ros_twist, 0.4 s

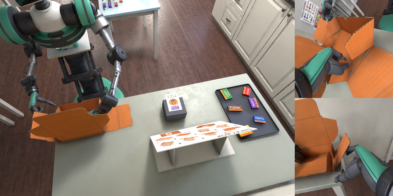R 437 -165 64, 51 60 -62, 85 -48 23, 92, tips 15 -6 124, 24 101 125, 6 100 125, -10 40 66, -22 39 59. L 583 103 28, 29 -10 -95, 31 95 0, 0, tips 26 -44 122, 23 -55 125, 6 -44 120, -10 -43 55, -22 -42 51. Base. Camera 1029 304 927, -50 11 -86, 28 96 -4

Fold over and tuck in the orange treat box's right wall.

right_twist: {linear: {x: -0.002, y: 0.017, z: 0.008}, angular: {x: -0.05, y: -0.04, z: -0.12}}
right_gripper: {position: 0.093}
right_thumb: {thumb_x: 0.000, thumb_y: 0.000, thumb_z: 0.000}
right_index: {index_x: 0.000, index_y: 0.000, index_z: 0.000}
right_middle: {middle_x: 0.000, middle_y: 0.000, middle_z: 0.000}
right_ring: {ring_x: 0.000, ring_y: 0.000, ring_z: 0.000}
right_little: {little_x: 0.000, little_y: 0.000, little_z: 0.000}
left_twist: {linear: {x: 0.000, y: 0.000, z: 0.000}, angular: {x: 0.00, y: 0.00, z: 0.00}}
left_gripper: {position: 0.000}
left_thumb: {thumb_x: 0.000, thumb_y: 0.000, thumb_z: 0.000}
left_index: {index_x: 0.000, index_y: 0.000, index_z: 0.000}
left_middle: {middle_x: 0.000, middle_y: 0.000, middle_z: 0.000}
left_ring: {ring_x: 0.000, ring_y: 0.000, ring_z: 0.000}
left_little: {little_x: 0.000, little_y: 0.000, little_z: 0.000}
cmd_vel: {linear: {x: 0.000, y: 0.000}, angular: {z: 0.000}}
